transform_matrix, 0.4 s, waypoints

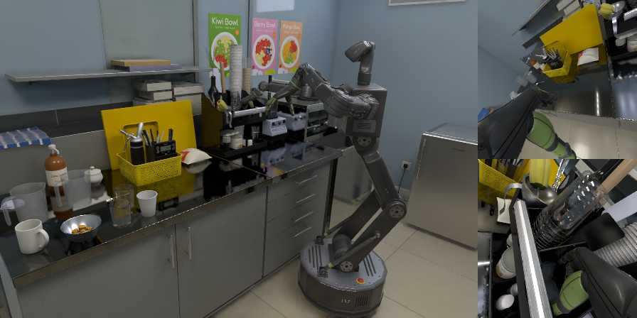R 692 -417 246, 8 -8 -99, 99 15 6, 59, tips 15 -4 124, 15 97 126, 6 44 66, -10 41 59, -22 41 53. L 427 227 391, 0 0 -100, -100 0 0, 96, tips 15 12 123, 21 -106 124, 4 -106 125, -13 -107 122, -28 -104 102. Base. Camera 368 1800 707, 15 -93 -33, -99 -17 2
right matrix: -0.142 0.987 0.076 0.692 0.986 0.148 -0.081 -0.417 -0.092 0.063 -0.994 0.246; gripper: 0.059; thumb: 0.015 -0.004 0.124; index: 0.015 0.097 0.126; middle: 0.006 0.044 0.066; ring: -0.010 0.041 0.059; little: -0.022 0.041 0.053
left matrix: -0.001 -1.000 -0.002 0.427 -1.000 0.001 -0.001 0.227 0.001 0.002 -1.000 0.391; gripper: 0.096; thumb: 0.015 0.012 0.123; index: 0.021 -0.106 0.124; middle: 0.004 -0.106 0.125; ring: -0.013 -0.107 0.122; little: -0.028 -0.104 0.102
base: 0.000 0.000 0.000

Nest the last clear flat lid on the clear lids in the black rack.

right gripper: 0.064; thumb: 0.015 -0.008 0.124; index: 0.015 0.100 0.125; ring: -0.010 0.041 0.060
left matrix: -0.001 -1.000 -0.002 0.427 -1.000 0.001 -0.001 0.226 0.001 0.002 -1.000 0.391
